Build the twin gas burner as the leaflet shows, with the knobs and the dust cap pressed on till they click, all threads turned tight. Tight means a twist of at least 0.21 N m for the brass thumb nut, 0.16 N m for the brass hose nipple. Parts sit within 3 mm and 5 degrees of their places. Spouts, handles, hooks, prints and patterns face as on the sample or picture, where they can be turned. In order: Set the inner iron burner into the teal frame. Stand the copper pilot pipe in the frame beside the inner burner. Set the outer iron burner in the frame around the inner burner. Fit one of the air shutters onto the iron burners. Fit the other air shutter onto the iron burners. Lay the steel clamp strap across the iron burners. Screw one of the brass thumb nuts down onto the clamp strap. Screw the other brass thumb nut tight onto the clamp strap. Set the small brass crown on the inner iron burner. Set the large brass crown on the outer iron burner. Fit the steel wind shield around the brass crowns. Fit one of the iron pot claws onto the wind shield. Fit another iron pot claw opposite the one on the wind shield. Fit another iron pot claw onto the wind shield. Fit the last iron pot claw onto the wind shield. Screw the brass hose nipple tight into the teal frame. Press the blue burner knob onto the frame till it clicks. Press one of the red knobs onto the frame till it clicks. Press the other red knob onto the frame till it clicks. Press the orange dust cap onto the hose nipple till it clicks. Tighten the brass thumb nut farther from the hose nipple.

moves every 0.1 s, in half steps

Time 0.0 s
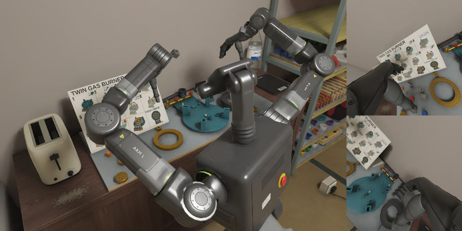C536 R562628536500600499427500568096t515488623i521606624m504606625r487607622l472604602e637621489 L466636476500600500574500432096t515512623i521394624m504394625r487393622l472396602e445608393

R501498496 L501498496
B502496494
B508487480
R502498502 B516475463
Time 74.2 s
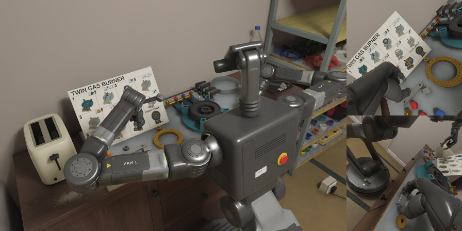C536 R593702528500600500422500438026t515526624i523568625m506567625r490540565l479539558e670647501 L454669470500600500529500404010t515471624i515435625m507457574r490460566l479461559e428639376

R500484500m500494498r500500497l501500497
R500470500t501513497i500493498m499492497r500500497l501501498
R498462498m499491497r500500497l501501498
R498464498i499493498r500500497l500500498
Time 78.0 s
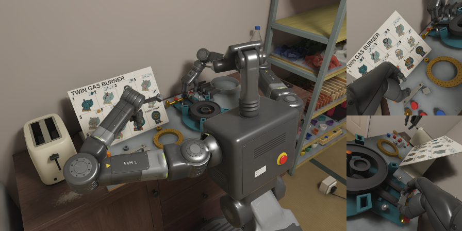C536 R514690563500600500416500445025t515527624i523567625m506566625r490542556l478542551e596646537 L453669470500600500529500404010t515471624i515435625m507457574r490460566l479461559e428639376

R502506498
R504512499500498500500
R505516497
R504518499t500514497i500494499m499492497r500501500
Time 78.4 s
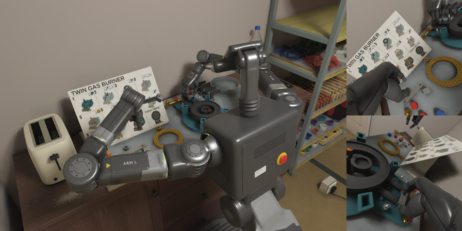C536 R514693563500600500417500444025t515527624i523567625m506566625r490542556l478542551e596647537 L453669470500600500529500404010t515471624i515435625m507457574r490460566l479461559e428639376

R502518498
R502516498
R502510498
hold
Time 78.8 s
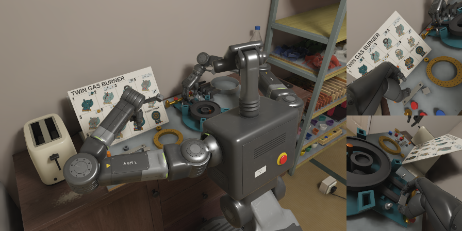C536 R514696563500600500417500444025t515526625i524566625m506566625r490543556l478542551e597649537 L454669470500600500529500404010t515471624i515435625m507457574r490460566l479461559e428639376

hold
hold
R502502500500502500500t500507498i500497499m500496498
Rt499500500i499500500m500499500
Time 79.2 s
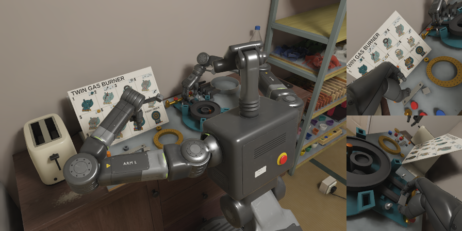C536 R514696563500600500416500445025t514526624i524567625m506566625r490543556l478542551e597649537 L453669470500600500529500404010t515471624i515435625m507457574r490460566l479461559e428639376

Rt500499500i500501500m500501500
R502498498t500499500i500502500m500502500
R502486498t500498500i500502500m500503500
R502474498t500498500i500503500m500503500
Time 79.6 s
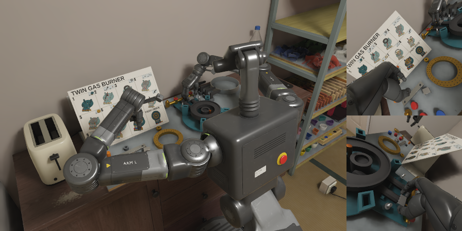C536 R514695563500600500416500445030t514523625i524569625m506569625r490543556l478542551e597649537 L453669470500600500529500404010t515471624i515435625m507457574r490460566l479461559e428639376

R502464498t500498500m500502500r500499501l500500501e496476501
R502466498500498500500r500498503l501498503
R502476498t501500500m500501500r501497504l501498505
R502490498r500499506l500499503
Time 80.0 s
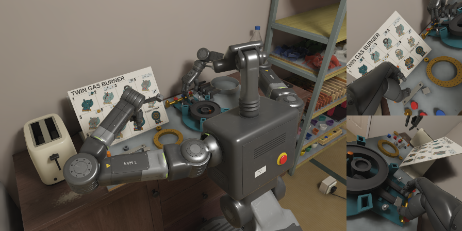C536 R514689563500600500417500444033t515522625i524571625m506570625r490540560l479540555e597645537 L453669470500600500529500404010t515471624i515435625m507457574r490460566l479461559e428639376

hold
Rr500500504l500500502
hold
Rr500500502
Rl500500502
R504498499r500500501
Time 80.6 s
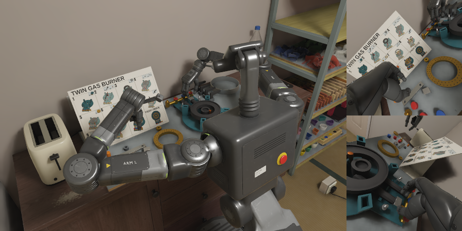C536 R514689563500600500417500444033t515522625i524571625m506571625r490540565l478540558e597645537 L453669470500600500529500404010t515471624i515435625m507457574r490460566l479461559e428639376

Rl501500501
Rl501500501
hold
hold
R501478496t500496500i500504500m501504500 L495498485
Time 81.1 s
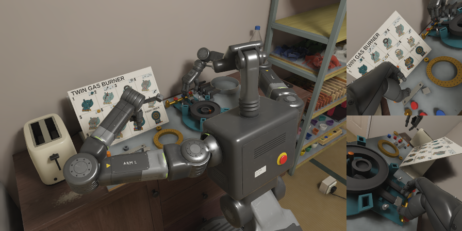C536 R515689563500600500417500444033t515522625i524571625m506571625r490540566l479540559e597645537 L453669470500600500529500404010t515471624i515435625m507457574r490460566l479461559e428639376

R497458491 L485500469
R484440467500504500500 L473500445
R468442442500508500500 L464502429
R453458419500510500500e496474499 L456502417
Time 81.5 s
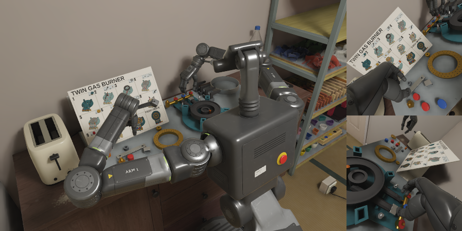C536 R511679557500600500415500447041t515519625i524575625m507575625r490540566l479540559e597641537 L448670460500600501529501404010t515471624i515435625m507457574r490460566l479461559e432643364

R447484408500510500500e492480499 L454502415
R444498403500510500500e486486498 L452502412
R444498405500512500500e478486496 L454502415
R444498403500512502500e472482495 L456502417
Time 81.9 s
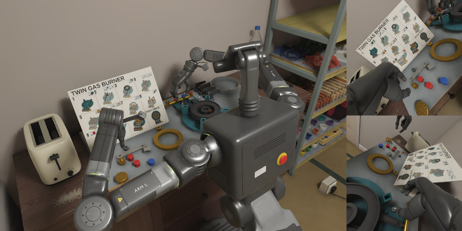C536 R499677538501600500411501454041t515519625i524575625m507575625r490540566l479540559e594637536 L438671442500600501529501404010t515471624i515435625m507457574r490460566l479461559e443649345

R444498401500512502500e465480494 L459500422
R444498403500512502500e457476490 L472492442
R444500403498512500500e449476487 L484484467
R446496405498512500500e446470482 L494486487
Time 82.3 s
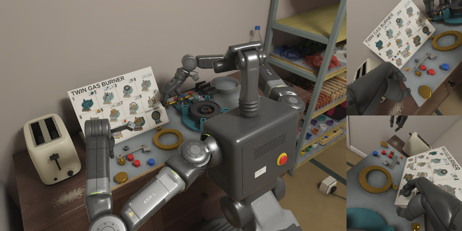C536 R487677517500600500408500461041t515519625i524575625m507575625r490540566l479540559e586632534 L432670430500600501529501404010t515471624i515435625m507457574r490460566l479461559e451653337

R444498405500512500500
R444498405500510502500
R444498403500510502500
R444498403500512502500e430466461
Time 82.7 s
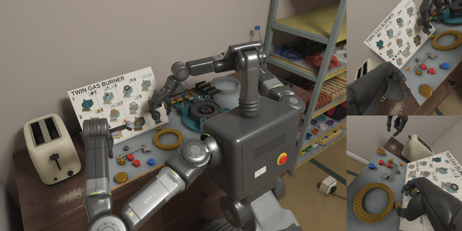C536 R475678498500600500405500468041t515519625i524575625m507575625r490540566l479540559e573627529 L431669430500600500529500404010t515471624i515435625m507457574r490460566l479461559e451653337

R444498403500512500500e425462452
R446502403500512500500e424466446
R447512408500512500500e422492448
R455536421500510502500e433536466
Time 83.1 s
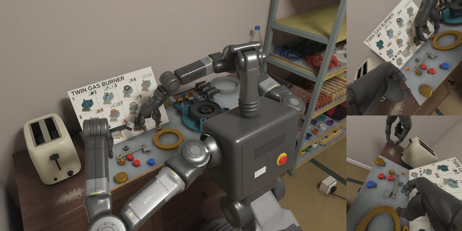C536 R464679478501600500403501477041t515519625i524575625m507575625r490540566l479540559e557621518 L431669430500600500529500404010t515471624i515435625m507457574r490460566l479461559e451653337

R466562441500508502500e442576482
R482566466e463580493
R494552487e482568501
R502528498
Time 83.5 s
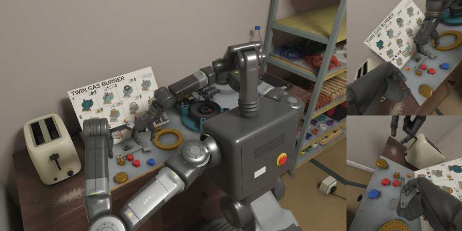C536 R458691469500600500402500480041t515519625i524575625m507575625r490540566l479540559e549635517 L431669430500600500529500404010t515471624i515435625m507457574r490460566l479461559e451653337

hold
hold
R502498500
hold
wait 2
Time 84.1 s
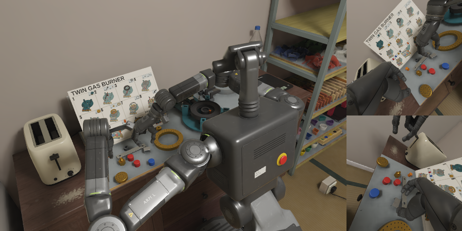C536 R459693469500600500402500480041t515519625i524575625m507575625r490540566l479540559e549637517 L431669430500600500529500404010t515471624i515435625m507457574r490460566l479461559e451653337

R502498502 L504498501
hold
hold
hold
R504510499e498522502
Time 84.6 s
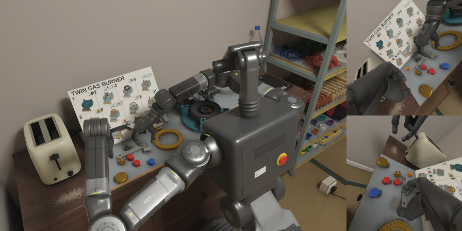C536 R458693470500600500402500480041t515519625i524575625m507575625r490540566l479540559e549637517 L432669430500600500529500404010t515471624i515435625m507457574r490460566l479461559e451653337

R504524499e497544504
R502532498e496556501
R502532500500502500500t500505500i500497500m500498500e498554500
R502530500t500507500i500495500m500496500
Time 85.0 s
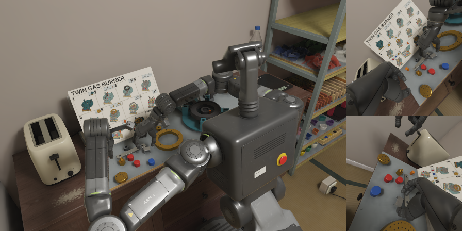C536 R459699469500600500402500481039t515520625i524574625m507574625r490540566l479540559e549647518 L432669430500600500529500404010t515471624i515435625m507457574r490460566l479461559e451653337

R502526500i500495500m500496500
R502516498t500505500i500495500m500496500
Rt500504500i500495500m500496500
Rm500496500
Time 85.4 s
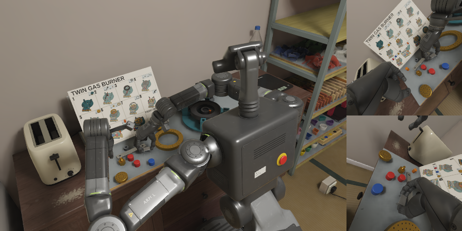C536 R459703469500600500402500481027t515526625i524568626m507569625r490540566l479540559e549650518 L432669430500600500529500404010t515471624i515435625m507457574r490460566l479461559e451653337

R502498500t500504499i500498500m499500500
Rt501510497i499497499m499498499r500500498l500500498
R502496500t501515496i499494498m500495498r500500497
R502484500i499493498m500494498r500500497l501500497
